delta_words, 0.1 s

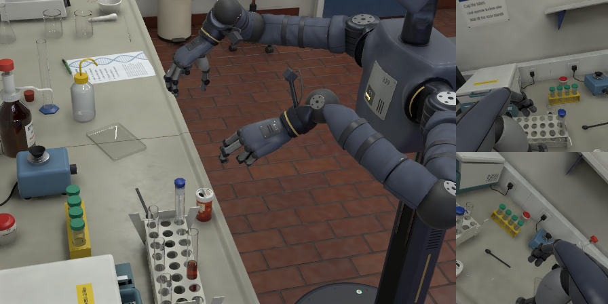R -60 841 1522, 1 100 0, -93 1 -38, 61, tips 15 9 124, 24 85 126, 6 86 125, -10 40 66, -21 39 60. L 63 833 1220, -37 86 34, 85 16 51, 54, tips 15 -12 124, 23 -80 125, 6 -82 125, -10 -40 66, -21 -39 60. Camera 2054, 3 56 83, 100 -5 0

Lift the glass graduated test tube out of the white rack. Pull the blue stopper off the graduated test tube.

R left 2 down 9 near 49 ccw 3 close 11t501509499i500494500m500494499r500500499l501500499 L left 20 down 29 away 4 tipaway 10 ccw 6 tipleft 8 close 4t500499500i500502500m500502500r500500500l501501500
